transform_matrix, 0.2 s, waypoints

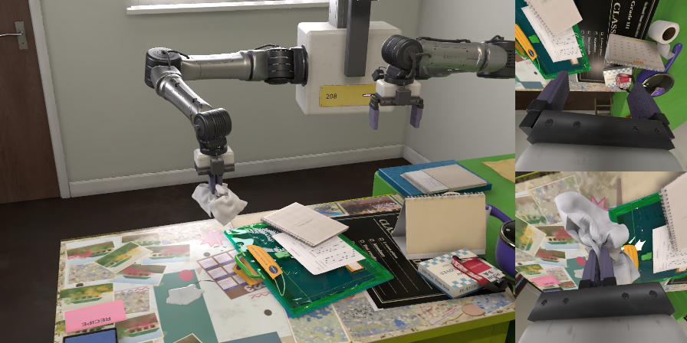R 453 -455 926, -1 1 -100, -17 98 1, 4. L 506 -8 1107, 0 0 -100, 0 100 0, 94. Base. Camera 1746 -487 1549, -91 10 -41, 11 99 0
right matrix: -0.985 -0.173 -0.009 0.453 -0.173 0.985 0.006 -0.455 0.007 0.007 -1.000 0.926; gripper: 0.004
left matrix: -1.000 0.000 0.000 0.506 0.000 1.000 0.000 -0.008 0.000 0.000 -1.000 1.107; gripper: 0.094
base: 0.000 0.000 0.000

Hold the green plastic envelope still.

right matrix: -0.985 -0.172 -0.007 0.458 -0.172 0.985 0.001 -0.503 0.007 0.002 -1.000 0.925
